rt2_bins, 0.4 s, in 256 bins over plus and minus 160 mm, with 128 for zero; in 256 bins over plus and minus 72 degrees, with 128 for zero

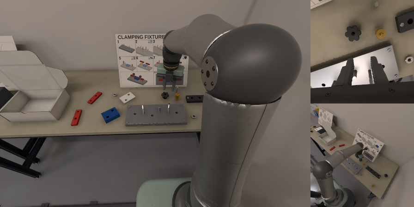R 493 63 119, 0 0 -100, -26 -97 0, 32. Camera 11 147 547, 66 -2 -75, -4 -100 0

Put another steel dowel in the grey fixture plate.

0 181 90 113 128 128 128 172
